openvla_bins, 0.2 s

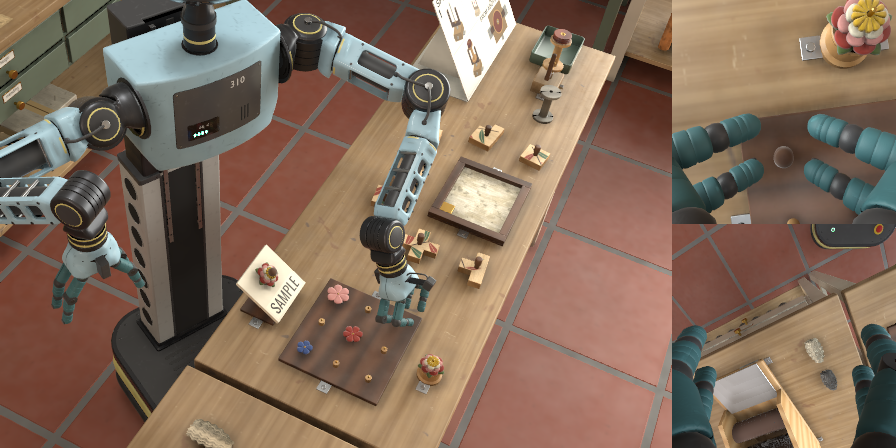R -395 112 1456, -8 67 74, 79 -41 45, 112, tips 19 -66 131, 19 66 131, -19 66 131, -19 -66 131. L 154 198 1818, 29 80 52, -56 58 -59, 28, tips 19 22 109, 19 -22 109, -19 -22 109, -19 22 109. Base. Camera 1508, 8 -67 -74

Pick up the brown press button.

128 128 128 128 128 128 255 128 128 128 128 128 128 128 128 128 128 128 128 127 134 134 128 128 128 65 128 128 128 128 128 128 128 128 128 128 128 128 128 128 128
